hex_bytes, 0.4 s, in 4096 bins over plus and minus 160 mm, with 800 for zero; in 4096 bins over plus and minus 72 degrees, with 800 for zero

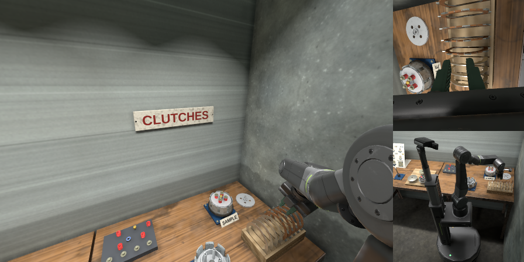R 358 464 468, -1 91 41, 41 38 -83, 23. Base. Head 54 17. Camera 1520, 0 29 96, 100 0 0

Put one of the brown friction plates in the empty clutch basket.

800800800800800800C958A9872817800800
